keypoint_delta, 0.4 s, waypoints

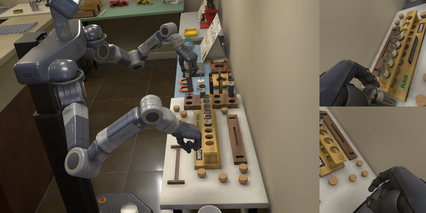R 20 711 918, 0 100 0, 94 0 34, 0, tips 17 47 121, 21 73 125, 5 33 83, -10 40 66, -21 39 59. L 63 707 1526, 3 100 -3, -71 4 70, 25, tips 15 -25 125, 24 -64 126, 6 -66 125, -10 -40 59, -21 -39 54. Base. Camera 929, -6 50 87, 99 11 0

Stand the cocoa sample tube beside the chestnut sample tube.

R500500499496501499505501502t498500499i500500500m500500500r500500500l500500500 L509479408517500482496499503t501488497i499507498m499505499r500499499l500499499 B500500500
